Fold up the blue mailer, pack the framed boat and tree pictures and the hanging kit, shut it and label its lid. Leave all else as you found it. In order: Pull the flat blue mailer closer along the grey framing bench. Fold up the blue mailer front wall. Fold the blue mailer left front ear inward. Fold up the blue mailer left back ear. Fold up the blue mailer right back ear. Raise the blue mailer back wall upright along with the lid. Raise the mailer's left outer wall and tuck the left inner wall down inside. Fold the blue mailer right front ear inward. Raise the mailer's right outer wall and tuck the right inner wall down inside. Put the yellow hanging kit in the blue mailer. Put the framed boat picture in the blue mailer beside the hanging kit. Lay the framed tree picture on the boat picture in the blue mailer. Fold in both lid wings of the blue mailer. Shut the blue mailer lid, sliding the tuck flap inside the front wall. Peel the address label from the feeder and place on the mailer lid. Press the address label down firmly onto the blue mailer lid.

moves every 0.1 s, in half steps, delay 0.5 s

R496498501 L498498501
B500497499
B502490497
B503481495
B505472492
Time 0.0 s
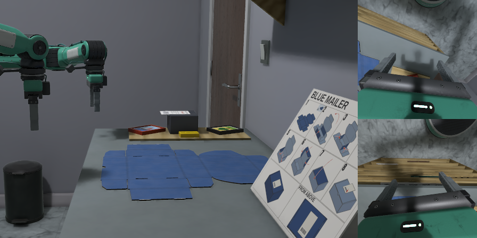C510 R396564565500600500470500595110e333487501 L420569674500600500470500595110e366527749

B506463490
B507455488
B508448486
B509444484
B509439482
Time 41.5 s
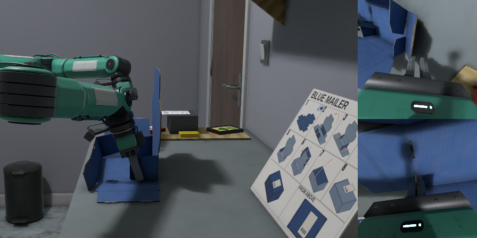C510 R473595542530595504489499599002e429526453 L458574629525583451490553584013e367536706

L538476442497488481500e534494482
L535480439496490484500
L529486437494492490500
L519496437493496496500
L512506439
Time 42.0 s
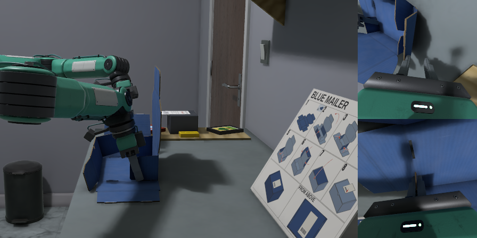C510 R473595542530595504489499599002e429526453 L462570624535579450491556582036e369536705

L506524454498500499500
L503540468
L501548480504500501500
L501548490512500501500
L500542494524498502500e526492482
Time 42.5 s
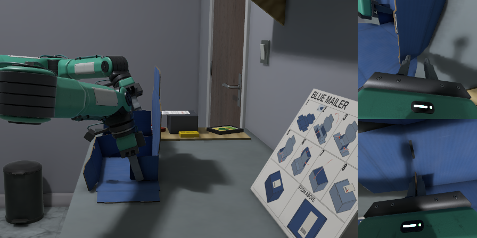C510 R473595542530595504489499599002e429526453 L470567607546573449491561579036e379537699

L499540496532498503500e533484476
L499534498535498501500e534486474
L499540496533498501500e534488472
L499542496524498502500e524500480
Le517508484
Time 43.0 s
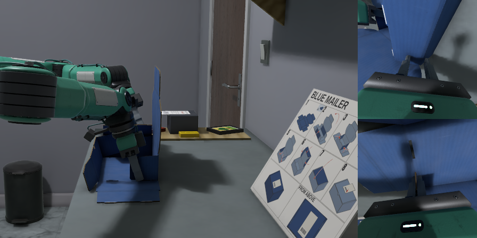C510 R473595542530595504489499599002e429526453 L471575600547574453491557581036e385539695

hold
hold
hold
hold
hold
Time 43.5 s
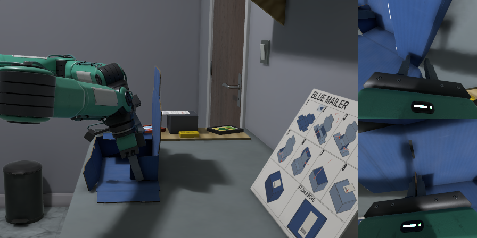C510 R473595542530595504489499599002e429526454 L471576600551581471490539592036e389535691

hold
hold
L498518506498502514522
L493500512490500522500
L472496511486490523500
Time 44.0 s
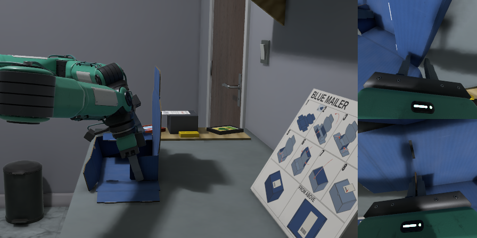C510 R473595542530595504489499599002e429526454 L471577600551581471490539592036e389535691

R498522499 L451496499483478518500
L439502496483474518500
L439502494483474518500
L442504493484472514500e474502520
L444504491485470510500
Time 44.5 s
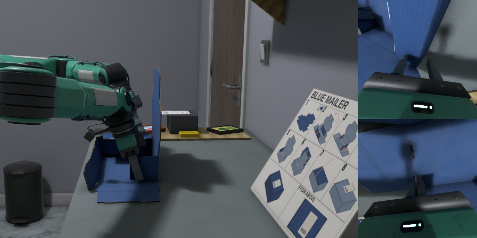C510 R473595542530595504489499599002e429526453 L469576601543583466485544589058e387536693

L442502491485466508500
L445504489486466507500
L445504489488466505500
L449502488488468505500
L469502494493480504500
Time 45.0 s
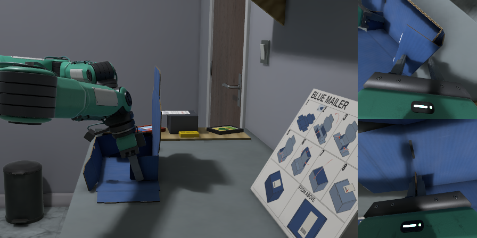C510 R473595542530595504489499599002e429526453 L453577600541583462457554572058e380537698

hold
hold
L501502498
hold
L503502490
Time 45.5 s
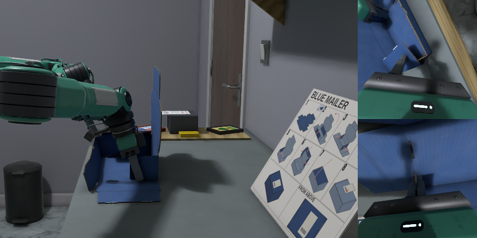C510 R473595542530595504488499599002e429526453 L439577597548581466435559548058e376540701

L503502482500498500500
L506504485
L510504492
L513502499e507492496
L512500501e504492499
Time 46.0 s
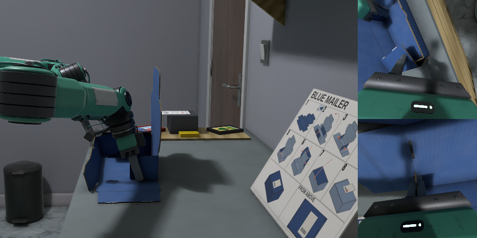C510 R473595542530595504488499599002e429526453 L438577597548581466434559547058e376540700

hold
hold
hold
L505502503500496500500
L509502506500492500500
